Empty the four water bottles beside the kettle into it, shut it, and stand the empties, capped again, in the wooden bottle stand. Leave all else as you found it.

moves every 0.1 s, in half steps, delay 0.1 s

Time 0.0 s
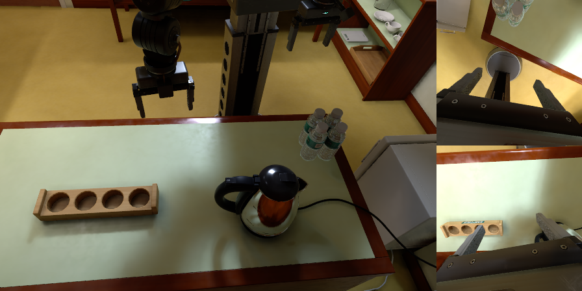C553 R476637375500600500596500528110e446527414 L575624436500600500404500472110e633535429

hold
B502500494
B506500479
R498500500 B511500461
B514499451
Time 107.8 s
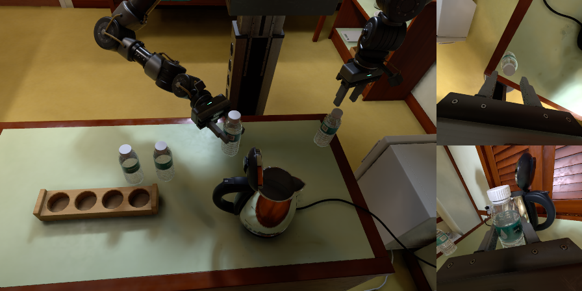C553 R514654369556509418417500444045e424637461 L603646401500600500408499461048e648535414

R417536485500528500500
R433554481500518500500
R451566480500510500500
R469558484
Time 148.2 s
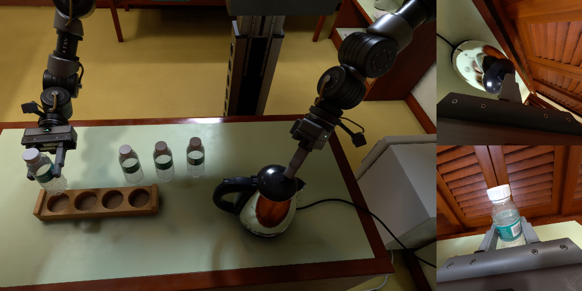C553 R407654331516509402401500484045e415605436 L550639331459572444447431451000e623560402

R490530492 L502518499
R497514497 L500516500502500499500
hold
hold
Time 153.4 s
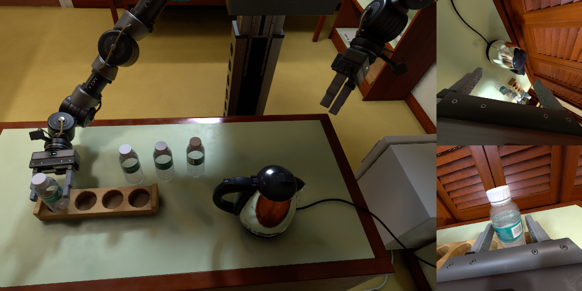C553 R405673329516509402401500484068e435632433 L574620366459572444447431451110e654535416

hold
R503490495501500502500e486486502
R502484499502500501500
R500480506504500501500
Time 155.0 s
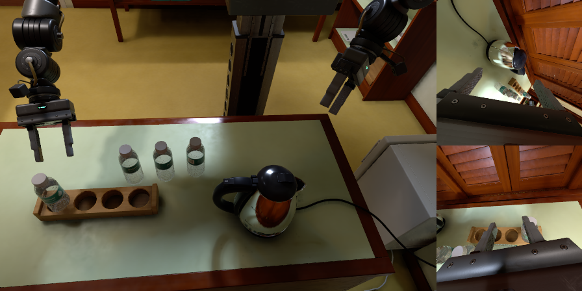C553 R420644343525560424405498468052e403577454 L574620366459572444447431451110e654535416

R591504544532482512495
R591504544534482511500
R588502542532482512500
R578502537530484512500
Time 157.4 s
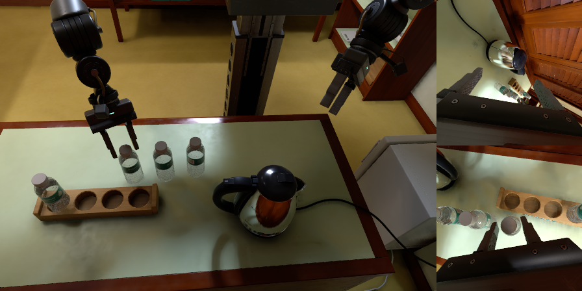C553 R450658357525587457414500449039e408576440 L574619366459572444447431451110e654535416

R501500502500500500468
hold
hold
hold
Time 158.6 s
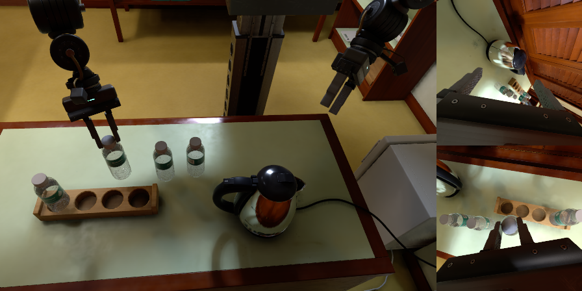C553 R441641349526587458414500449031e410570437 L574619366459572443447431451110e654535416

R419506431
R430514440
R451514457
R471514477
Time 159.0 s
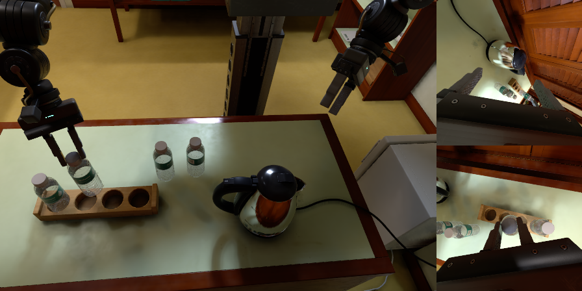C553 R425643336526587458414501448031e417569426 L574619366459572443447431451110e654535416

R487510491
hold
R498500501
hold
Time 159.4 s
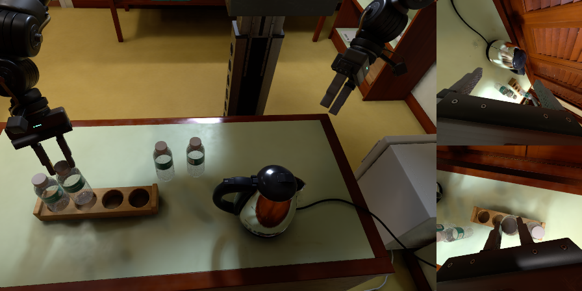C553 R422644334525587457414500449031e418570424 L574619366459572444447431451110e654535416

hold
hold
R502506501
R502514501
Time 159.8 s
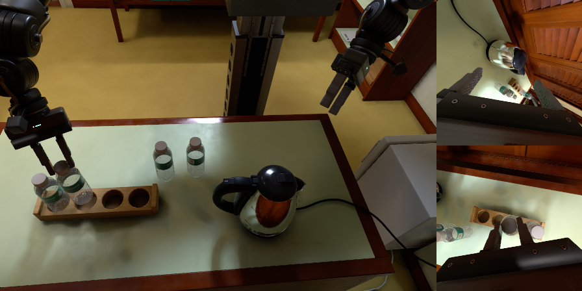C553 R422644334525587457414500449031e418570424 L574620366459572444447431451110e654535416

R501528502
R500538500
R500546500
R500542500
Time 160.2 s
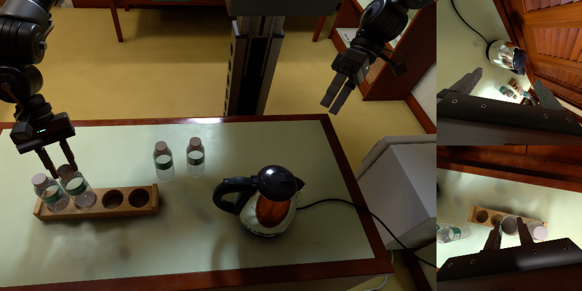C553 R422651334525587458414500449031e419574423 L574619366459572444447431451110e654535416

R500532500
R500520500500500500517
hold
hold
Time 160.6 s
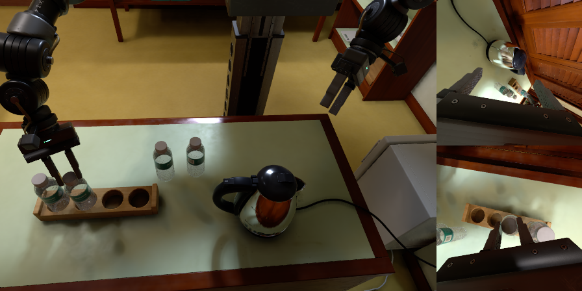C553 R422657334525587458414500449042e419577422 L574619366459572443447431451110e654535416

hold
hold
hold
R502496501
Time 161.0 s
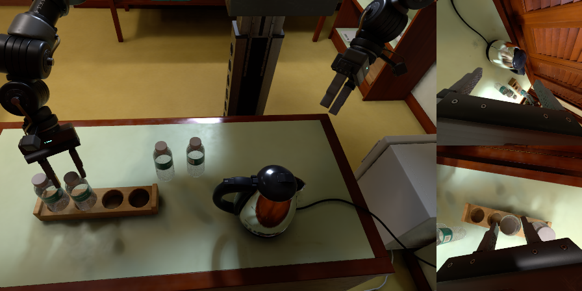C553 R422657334526587458414500449048e419577422 L574620366459572444447431451110e654535416

R502484501
R502468501
R517454510
R539448522
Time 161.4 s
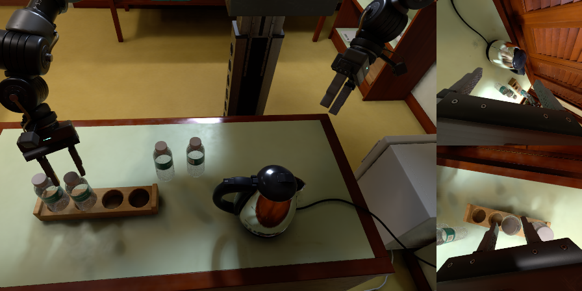C553 R423653334525587458414500449048e418574424 L574620366459572444447431451110e654535416

R566462538
R588482550 L501498502
R598494554
R602496555
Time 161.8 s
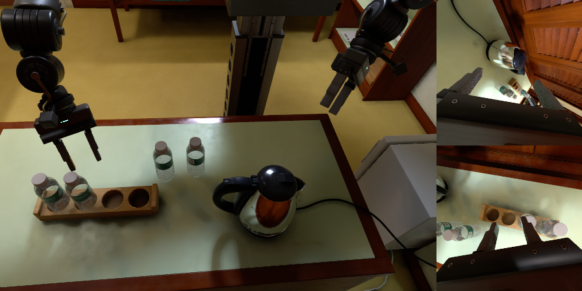C553 R438646342525587457414500449048e412572433 L574619366459572444447431451110e654535416

R602498555499498498500e489496520
R602498555
R602498553
R590498550
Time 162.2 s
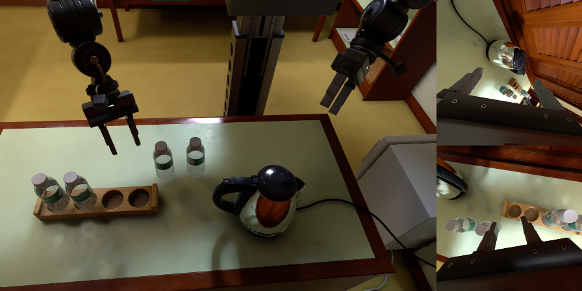C553 R462646355525587457414500449048e411572435 L574619366459572444447431451110e654535416

R571498539
R544500525
R522500513
hold
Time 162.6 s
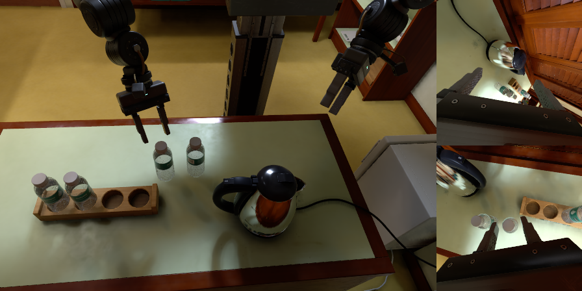C553 R473646361526587457414500448048e412571433 L574619366459572444447431451110e654535416

hold
hold
hold
R499514498
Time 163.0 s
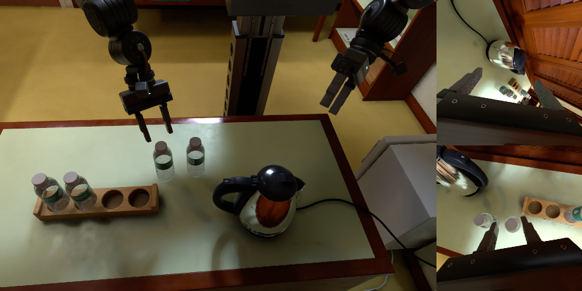C553 R473645361526587457414500448048e412571433 L574619366459572444447431451110e654535416

R498532499
R496548501
R498556501500502500500
R500548500e504514491
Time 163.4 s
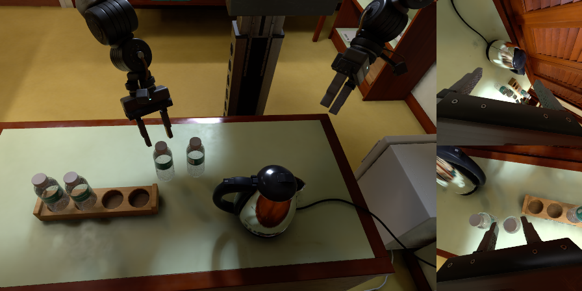C553 R472655361526587457414500449048e412575432 L574619366459572444447431451110e654535416

R500528500e503506495
R501512502e499502498
hold
hold
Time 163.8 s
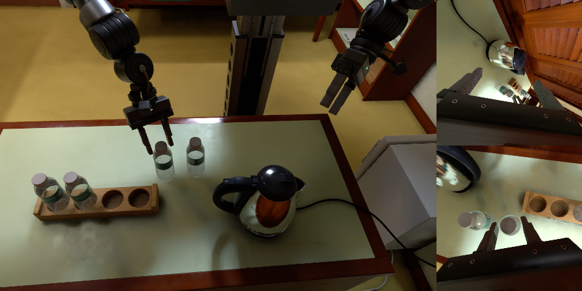C553 R473658361526587457414500449048e413576431 L574619366459572444447431451110e654535416

R498500501500500500460
R500500500500500500460
R500500500500500500460
R500500500500500500466
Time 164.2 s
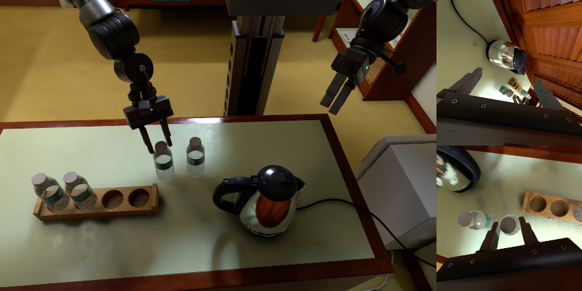C553 R472659361526587457414500449032e413576431 L574619366459572444447431451110e654535416

hold
hold
R500490500
R500476500
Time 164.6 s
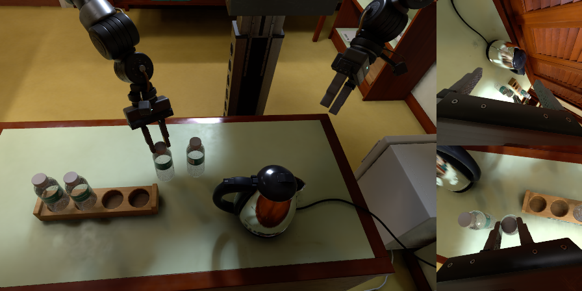C553 R472658361526587457414500449031e413576432 L574619366459572444447431451110e654535416

R495452495
R487432489
R473430476
R457442464
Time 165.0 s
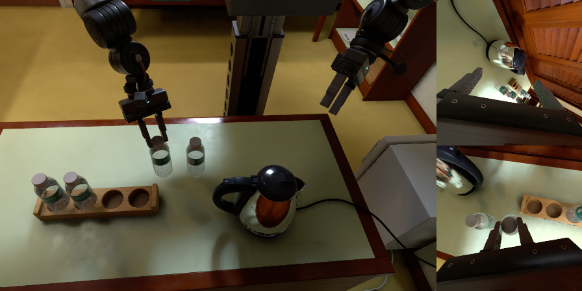C553 R470647360526587457414500449031e412572434 L574619366459572444447431451110e654535416

R439466450
R426486441
R420496435e507492488
R420500435e515490477
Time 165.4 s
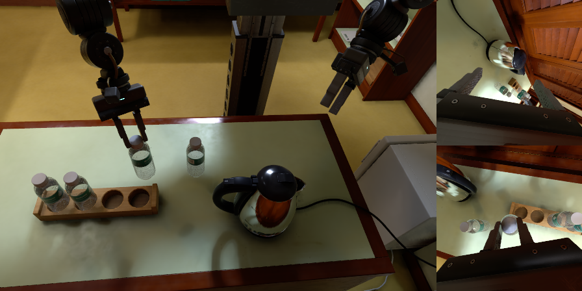C553 R457641349526587458414501449031e412570432 L574619366459572444447431451110e654535416

R428506443
R437514453
R455516465
R473512478
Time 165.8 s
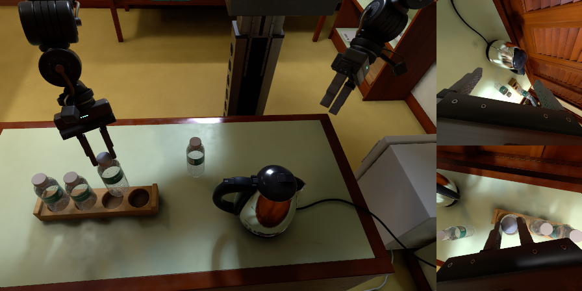C553 R442643337526587458414501449031e416570427 L574619366459572443447431451110e654535416

R490506492
hold
R501500502
hold
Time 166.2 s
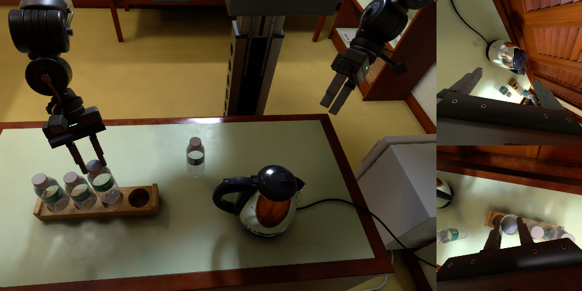C553 R440644335526587457414500449031e417570426 L574619366459572444447431451110e654535416

R500500500
hold
hold
R502506501
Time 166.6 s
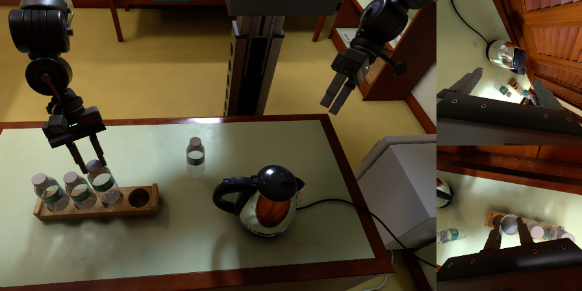C553 R439644335526587457414500449031e417570426 L574619366459572444447431451110e654535416

R502514501
R502528501
R502538501
R501544502
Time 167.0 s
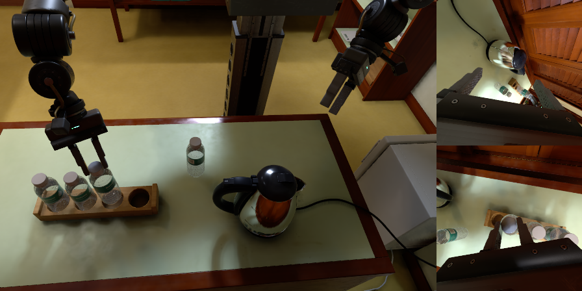C553 R440649335526587457414500449031e417573425 L574619366459572444447431451110e654535416

R500542500
R501532502
R501520502500498500517
hold
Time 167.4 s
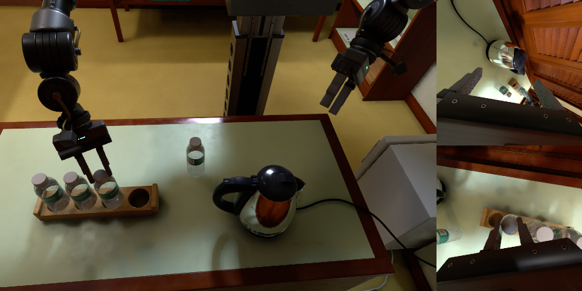C553 R440656336526587457414500449031e417576425 L574619366459572444447431451110e654535416

R500502500
hold
hold
hold
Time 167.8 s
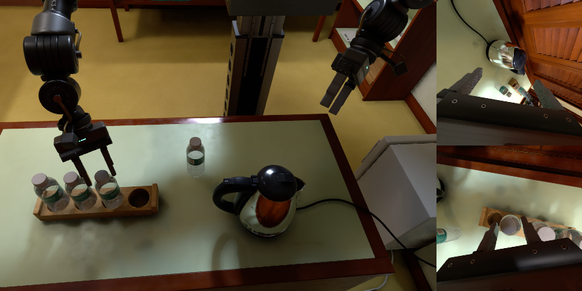C553 R440657336526587458415500448048e418576424 L574619366459572444447431451110e654535416

R502496499
R502484499
R502470501
R515456508
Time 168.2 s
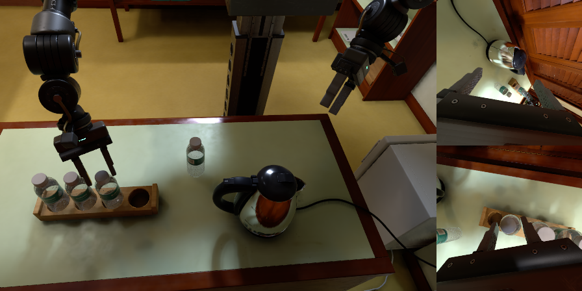C553 R440655335526587457414500448048e417575425 L574619366459572444447431451110e654535416

R532448518
R558462532
R578482543
R590492548500500500500
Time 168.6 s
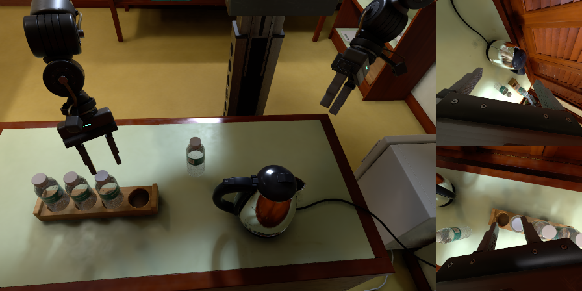C553 R449647340526587457414500448048e415572429 L574619366459572444447431451110e654535416

R592496549e497490505
R593498551
R593498551
R593498551
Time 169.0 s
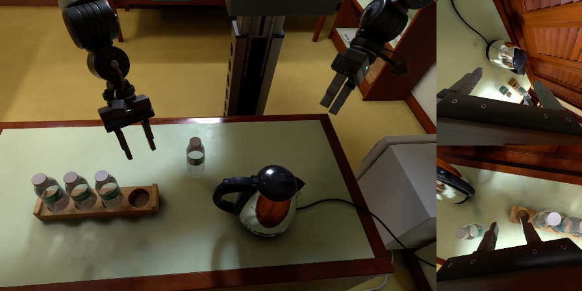C553 R471646352525587457414500449048e415571428 L574619366459572444447431451110e654535416

R595498551
R590500550
R585500545
R565498534
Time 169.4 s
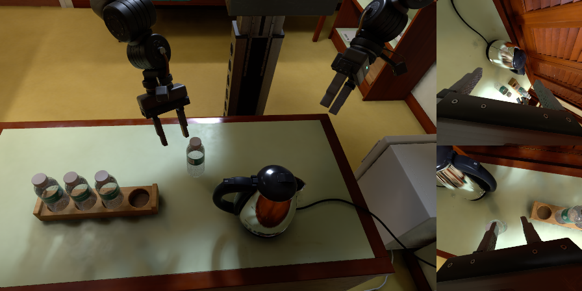C553 R488646362526587457414500449048e420570421 L574619366459572444447431451110e654535416

R541498522e522486475
R518500512e513490486
hold
hold
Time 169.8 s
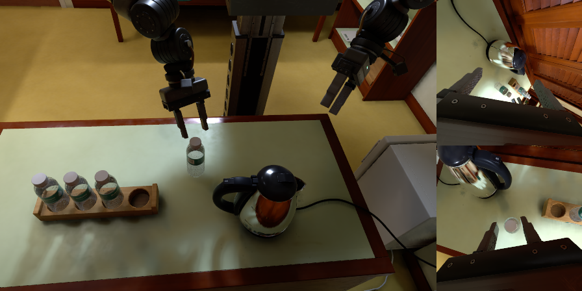C553 R496645366526587457414500449048e423569418 L574619366459572444447431451110e654535416

hold
hold
hold
R500514500
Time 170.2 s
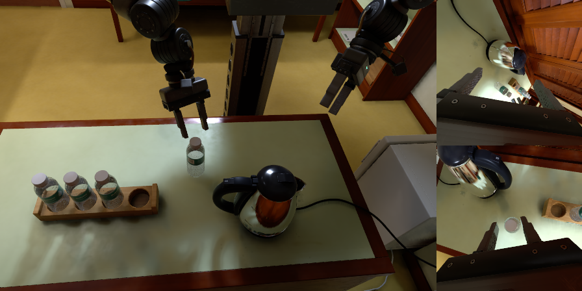C553 R496646366526587457414500448048e423569418 L574619366459572444447431451110e654535416

R498530501
R499548502
R498554501
R498544501
